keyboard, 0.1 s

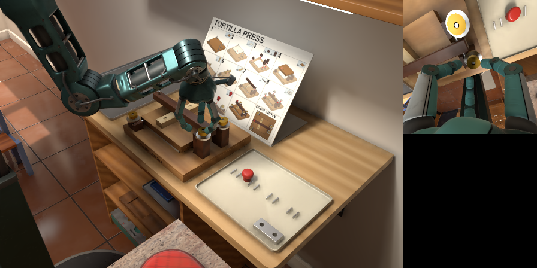R -16 582 800, 0 100 0, -20 0 -98, 40, tips 0 -26 153, 28 16 151, -23 13 153. Base. Camera 723, -1 61 79, 100 1 0

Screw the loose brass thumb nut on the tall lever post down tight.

> d3 f2 s1 q3 x3 index -1 0 0
